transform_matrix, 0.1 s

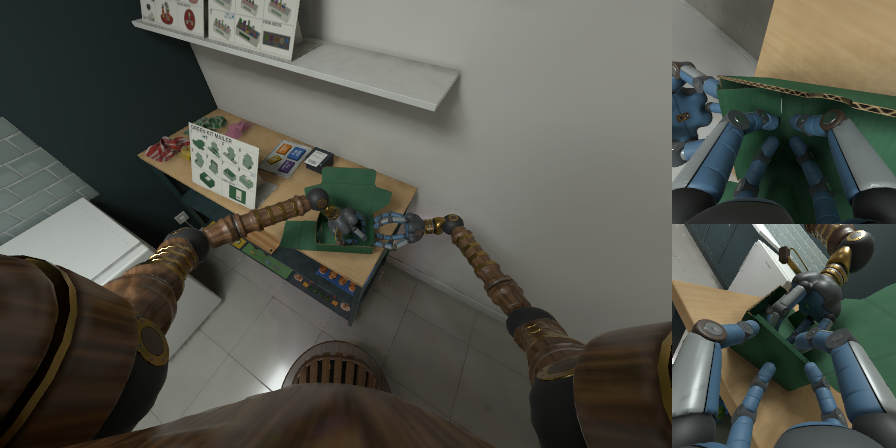R 632 -129 75, -4 97 -22, 100 4 0, 86, tips 0 -61 182, 35 0 179, 14 44 178, -33 0 180. L 630 -51 31, 2 -59 -81, -73 54 -41, 30, tips 0 25 179, 24 0 178, 0 -24 179, -25 0 179. Base. Head 5 55. Camera 108 5 859, 57 5 -82, 9 -100 0
right matrix: -0.010 0.999 -0.040 0.632 0.223 0.041 0.974 -0.129 0.975 0.001 -0.223 0.075; gripper: 0.086; thumb: 0.000 -0.061 0.182; index: 0.035 0.000 0.179; middle: 0.014 0.044 0.178; ring: -0.033 0.000 0.180
left matrix: -0.679 -0.734 0.020 0.630 -0.602 0.541 -0.588 -0.051 0.420 -0.411 -0.809 0.031; gripper: 0.030; thumb: 0.000 0.025 0.179; index: 0.024 0.000 0.178; middle: 0.000 -0.024 0.179; ring: -0.025 0.000 0.179
base: 0.000 0.000 0.000
head: 0.086 0.959

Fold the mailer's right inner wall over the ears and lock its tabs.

right matrix: 0.000 0.999 -0.036 0.632 0.233 0.035 0.972 -0.127 0.973 -0.009 -0.232 0.073; gripper: 0.124; thumb: 0.000 -0.086 0.182; middle: 0.003 0.060 0.182; ring: -0.025 0.000 0.179
left matrix: -0.680 -0.733 0.022 0.630 -0.602 0.541 -0.588 -0.052 0.419 -0.413 -0.809 0.030; gripper: 0.031; thumb: 0.000 0.026 0.180; index: 0.026 0.000 0.179; middle: 0.001 -0.025 0.179; ring: -0.024 0.000 0.178
